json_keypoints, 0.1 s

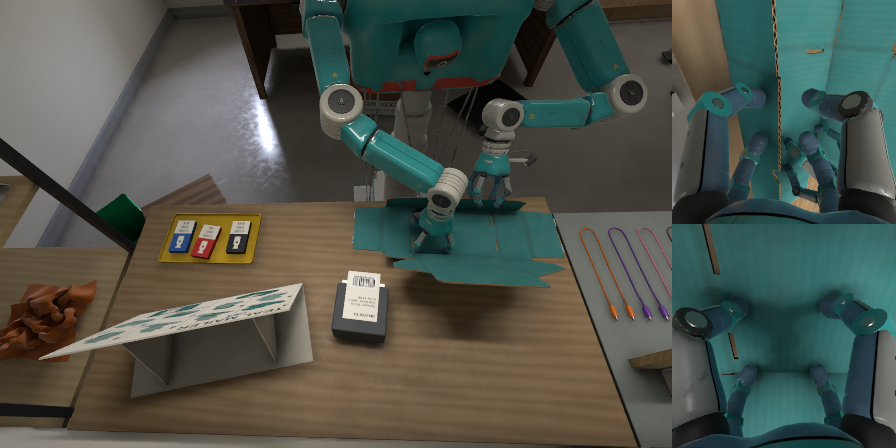R 504 -15 15, 0 1 -100, 76 65 0, 80, tips 0 -47 123, 47 0 124, 0 46 124, -47 0 123. L 431 127 76, 53 -4 -85, 65 66 37, 47, tips 0 29 124, 30 0 123, 0 -31 124, -29 0 123. Base. Camera 935 -214 810, -52 -6 -85, 0 100 -7
{"right": {"points": [504.0, -15.8, 135.4, 466.5, -47.6, 15.1, 541.9, 17.4, 15.6], "thumb": [0.0, -46.8, 123.5], "index": [46.7, 0.0, 123.5], "middle": [0.0, 46.2, 123.5], "ring": [-46.9, 0.0, 123.2]}, "left": {"points": [367.3, 131.7, 178.0, 452.2, 149.4, 88.5, 408.9, 105.2, 63.7], "thumb": [0.0, 29.0, 123.5], "index": [29.6, 0.0, 123.4], "middle": [0.0, -31.1, 123.5], "ring": [-29.3, 0.0, 123.3]}, "base": [0.0, 0.0, 0.000]}

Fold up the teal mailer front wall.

{"right": {"points": [503.3, -15.6, 125.2, 463.4, -49.8, 5.6, 541.0, 18.3, 4.8], "index": [46.8, 0.0, 124.7], "middle": [0.0, 49.5, 123.8], "ring": [-45.0, 0.0, 123.8]}, "left": {"points": [389.7, 130.4, 171.5, 470.3, 143.1, 79.7, 436.8, 108.5, 60.3], "thumb": [0.0, 29.6, 123.6], "index": [26.4, 0.0, 122.8], "middle": [0.0, -26.4, 122.6], "ring": [-28.5, 0.0, 123.2]}}
